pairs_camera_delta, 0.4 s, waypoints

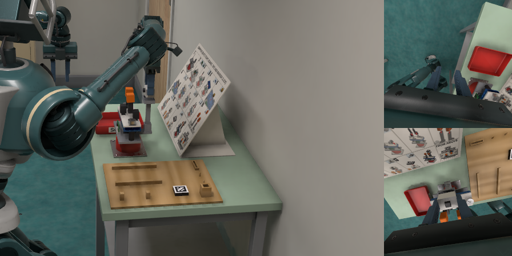R -138 -127 2000, -7 91 42, 21 42 -88, 39. L -445 -170 2097, -7 91 40, 97 -2 22, 32. Base. Camera 930, 7 -91 -41

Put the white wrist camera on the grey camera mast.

R: position x=-1 y=+8 z=+5 rotation rx=+0.0 ry=-0.2 rz=-0.6 grip=-39 | base forward=+0 left=+0 turn_left=+0.0
